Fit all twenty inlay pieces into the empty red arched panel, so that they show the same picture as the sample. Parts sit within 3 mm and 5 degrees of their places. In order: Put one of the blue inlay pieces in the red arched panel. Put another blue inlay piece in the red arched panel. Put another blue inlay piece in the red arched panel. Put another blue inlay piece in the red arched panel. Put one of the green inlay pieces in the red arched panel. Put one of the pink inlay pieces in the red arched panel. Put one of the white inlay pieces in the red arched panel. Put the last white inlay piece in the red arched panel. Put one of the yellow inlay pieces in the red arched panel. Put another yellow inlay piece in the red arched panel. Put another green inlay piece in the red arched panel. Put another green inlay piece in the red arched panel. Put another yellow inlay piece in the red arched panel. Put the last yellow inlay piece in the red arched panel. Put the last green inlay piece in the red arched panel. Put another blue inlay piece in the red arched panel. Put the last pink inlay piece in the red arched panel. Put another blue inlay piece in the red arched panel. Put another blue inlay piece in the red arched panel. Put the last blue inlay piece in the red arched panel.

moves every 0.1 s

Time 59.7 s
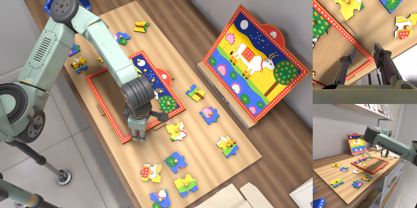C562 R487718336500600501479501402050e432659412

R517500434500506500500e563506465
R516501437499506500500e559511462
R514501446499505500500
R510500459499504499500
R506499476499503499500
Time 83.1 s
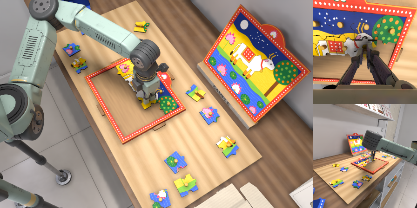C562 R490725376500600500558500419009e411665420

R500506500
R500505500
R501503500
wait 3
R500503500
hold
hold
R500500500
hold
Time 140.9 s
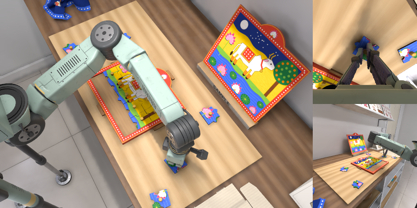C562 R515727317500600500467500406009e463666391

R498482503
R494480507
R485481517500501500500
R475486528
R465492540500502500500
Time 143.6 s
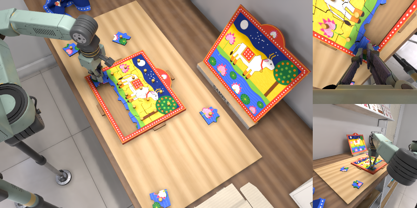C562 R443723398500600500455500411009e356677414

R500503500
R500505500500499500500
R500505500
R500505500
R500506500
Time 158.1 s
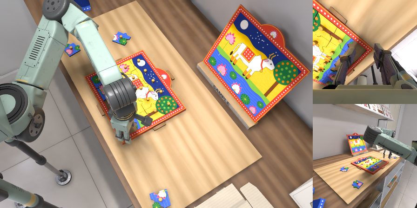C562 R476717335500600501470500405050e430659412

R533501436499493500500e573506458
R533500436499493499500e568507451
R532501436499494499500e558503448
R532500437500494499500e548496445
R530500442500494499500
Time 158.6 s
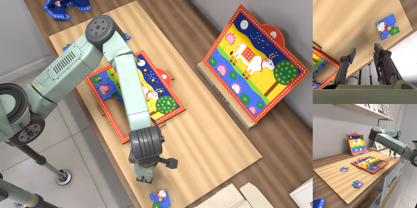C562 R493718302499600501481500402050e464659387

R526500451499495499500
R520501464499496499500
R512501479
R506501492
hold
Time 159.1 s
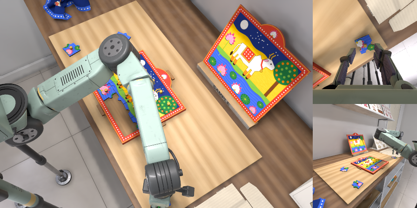C562 R502718286499600501487501401050e473658371

R501500500
hold
hold
R500508500500500500474
R500516500
R500522500
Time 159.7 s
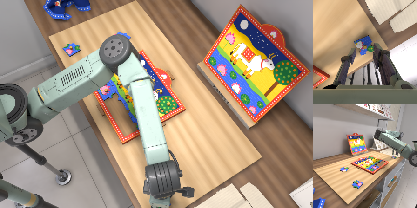C562 R502721286500600500487500401043e473660371

R500522500
R500516500
R500511500
hold
hold
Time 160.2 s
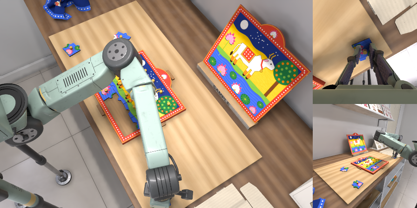C562 R502728286500600500486500401024e474663371

hold
R500500500500500500476
hold
hold
hold
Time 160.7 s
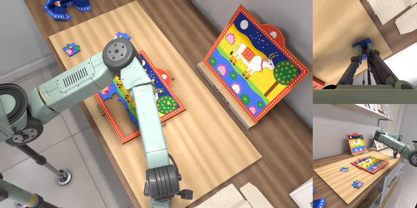C562 R502728286500600500486500401010e474663371

hold
hold
hold
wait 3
R500495500
R500489501
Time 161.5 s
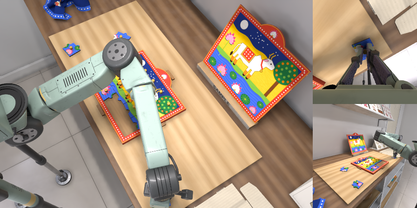C562 R502728286500600500486500401009e474662371

R499482503500502500500
R497478506500506500500
R492481516500515500500
R486486527500525500500
R481493538500535500500
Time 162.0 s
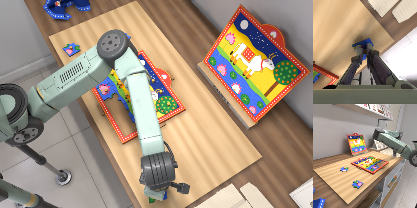C562 R499719292501600500466500406009e470660378

R478497545500542501500e478518543
R476500548500545501500e474523545
R476501550501545501500e471524543
R475501550501546501500e467523541
R475500550501547501500e458511541
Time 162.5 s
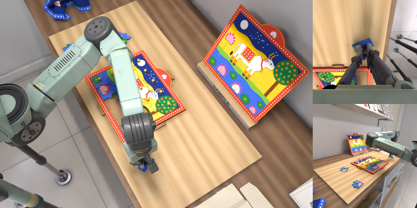C562 R488718314501600500413500451009e455671401

R475500549501546501500e452503538
R475500550501547500500e446501535
R475501550500547501500e441502532
R475500550500546501500e437499527
R475500551501547501500e434498522
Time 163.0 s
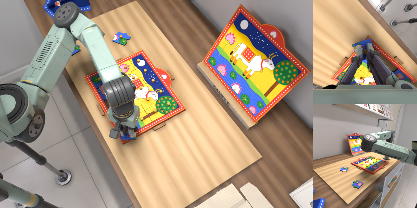C562 R473718342500600499408501539009e425672418

R475500550501547500500e433499516
R475501550501547501500e432501512
R476500548500544501500e435500505
R479502541500539501500e441498501
R483505534501533500500e453500498
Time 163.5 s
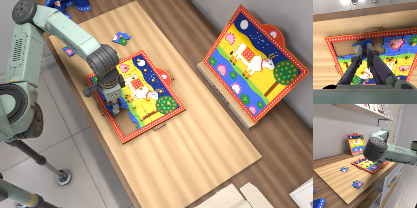C562 R461718367500600499463501593009e391673423

R489508522501522500500e472506499
R494510512501511500500e487509500
R498509504e495506501
R500507501500501500500
hold
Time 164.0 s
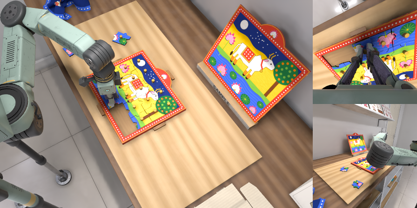C562 R457722373500600500484500599009e383676423

hold
hold
R500500500
R501502500
R501504500500499500500
R501506500
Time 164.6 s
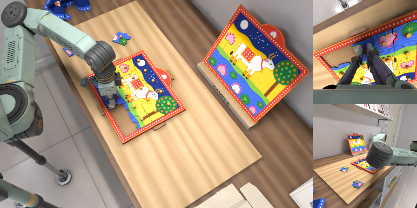C562 R458724373500600500483500599009e383676423

R500506500
R500506500
R500505500
R500504500
hold
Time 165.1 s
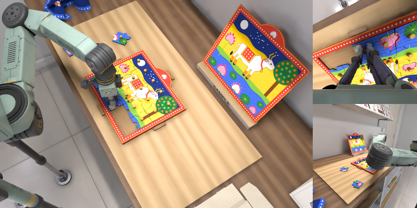C562 R458726373500600500483500599009e383678423

hold
R500501500500500500513
hold
hold
hold
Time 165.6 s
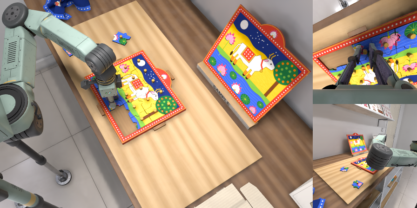C562 R458726373500600500483500599022e383678423

hold
hold
R500497500
R500494500
R500488502500499500528
R500484505500498500500
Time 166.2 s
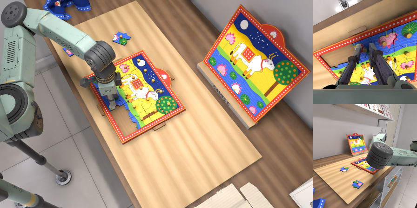C562 R458723374500600500482500598023e383677423

R501483516500495500500e492489496
R501486531500490501500e479478492
R502491547500484500500e473481490
R502496559500479500500e474492492
R503499568500477500500
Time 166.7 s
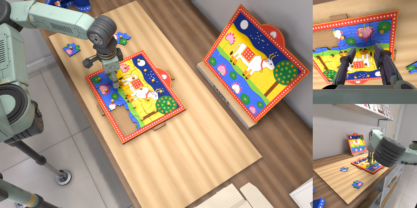C562 R459718395500600499457501591050e373670420

R503500571501476500500
R503501570501476500500
R502501571501476500500
R502501571501476500500
R503500570501476500500
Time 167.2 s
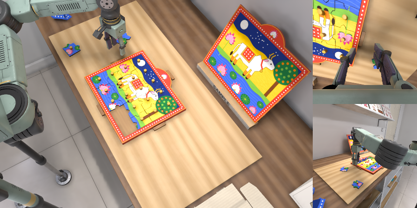C562 R459718432500600499424501565050e371671419

R503500565502477500500
R503501555502481500500
R502501540502486500500
R502500524501492500500
R501500511501496500500
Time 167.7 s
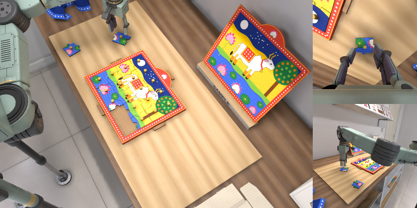C562 R460718453500600499410500543050e377671421

hold
hold
hold
R501508500500500500474
R501516500
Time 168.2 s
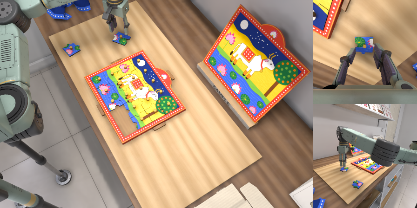C562 R460720454500600500409500542049e377671421

R501522499
R501522499
R500517500
R500511500
hold
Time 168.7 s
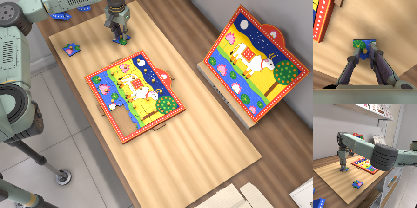C562 R461728454500600500409500542024e377676422

R500501500
hold
R500500500500500500476
hold
hold
hold
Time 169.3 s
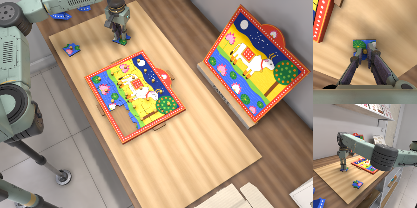C562 R461728454500600500409500542010e377676422

hold
hold
hold
hold
R500495500
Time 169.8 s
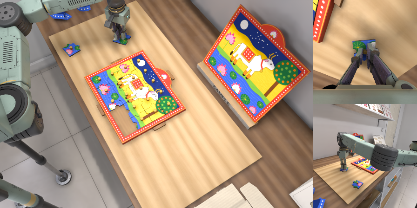C562 R461728454500600500409500542009e377676422

R500489500
R500482497500501500500
R501478491500502500500
R501480477500505500500
R502485462500508500500
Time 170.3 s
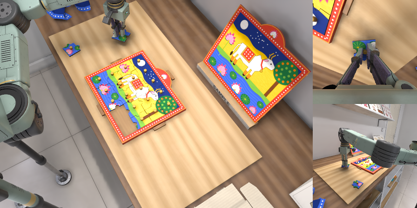C562 R461720450500600500411500545009e376672421

R502492447500511500500
R503497438500514500500
R503500432499515500500
R503500431499515500500
R503500430499515500500
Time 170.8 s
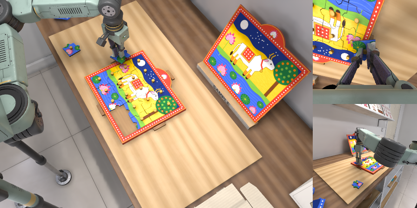C562 R462718418500600501424499565009e373670419

R503500430499515501500e511494502
R503500431498514501500e517491502
R503500431498514500500
R503500432499514500500
R503501433499514500500
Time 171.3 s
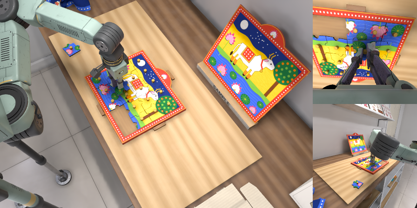C562 R464718382500600501443499582009e383665421

R503503442499513500500
R502505451499511500500
R502508469498507500500
R501510483
R501509493499501500500
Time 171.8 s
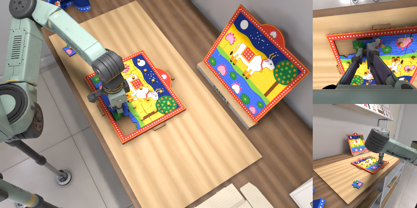C562 R465720362500600500457500590009e397663421

R500507498
hold
hold
hold
hold
R501502500500499500500
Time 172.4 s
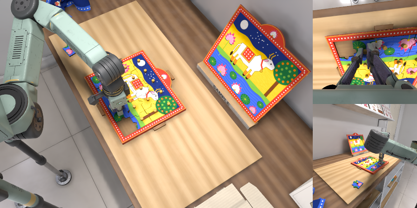C562 R465723361500600500457500590009e398664421

R501504500500498500500
R501506500
R500506499
R500505499
R500505500
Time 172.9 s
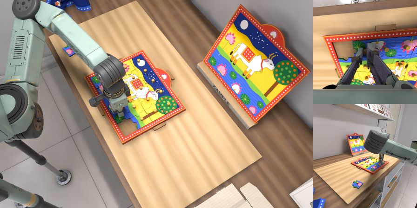C562 R465725361500600500456500590009e398665421

hold
hold
hold
R500500500500500500513
hold
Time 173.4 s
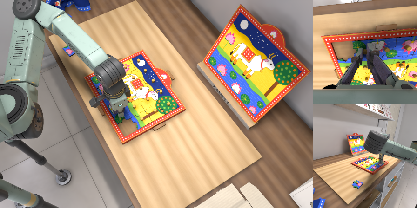C562 R465726361500600500456500590009e398665422

hold
hold
hold
hold
R500498500
R500494500e498493498
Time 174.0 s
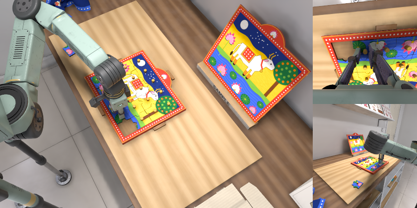C562 R465726361500600500456500590022e398665422

R499489502500499500528e495492498
R497484504
R491482513500496500500
R482486525500493500500
R472491539500489500500
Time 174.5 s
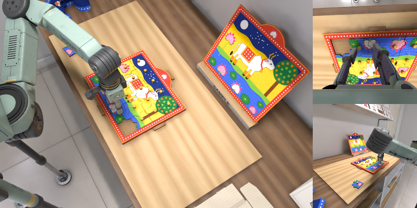C562 R461719367500600500450500587047e389663421

R465497549500486500500
R461500554500484501500
R459500557500484501500e431517480
R459500557500484501500e439512475
R459500558501483501500e443497468
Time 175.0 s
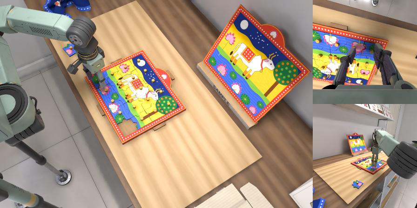C562 R444718391501600499431501572050e354672412

R458500559501483501500e450492466
R458500559501483500500e460499470
R459501558501483500500e470508477
R459501559501483501500e477497478
R462500554501485501500e484486480
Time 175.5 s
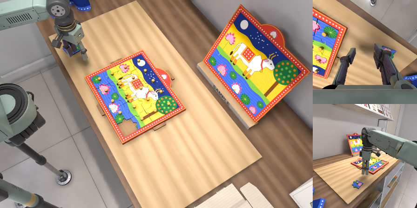C562 R420718424501600499411501546050e334672398

R468499546501487501500e490487486
R477500533501491501500e495494493
R487501520501494501500
R495500509
hold
